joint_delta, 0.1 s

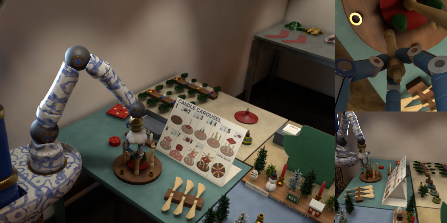R joints 23 20 -15 122 11 36 7, 377 -227 878, 6 -2 -100, 61 -79 5, 7, tips 0 -9 144, 16 5 146, -6 8 145. Torso joints 492. Base. Camera -661 -1124 1937, 70 50 -51, 62 -78 9

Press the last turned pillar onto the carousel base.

R501504501501502495499534t502529479i454483455m534476461
